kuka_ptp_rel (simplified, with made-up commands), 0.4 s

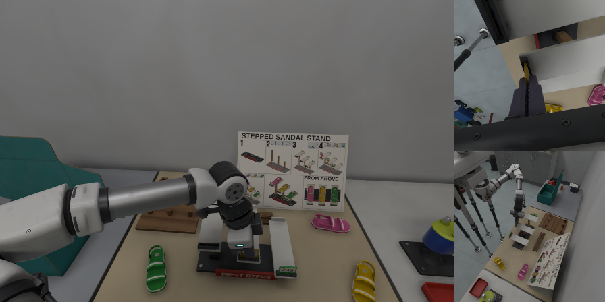R joints -71 104 86 137 69 70 -150, 562 -49 178, -2 -25 -97, 100 -6 -1, 2. Torso joints 661. Base. Camera 258 1 672, 83 1 -56, 2 -100 0

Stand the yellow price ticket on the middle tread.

PTP_REL {A1 -0.51, A2 -0.03, A3 0.31, A4 1.14, A5 0.51, A6 -0.51, A7 -0.53}
GRIP(0.0)
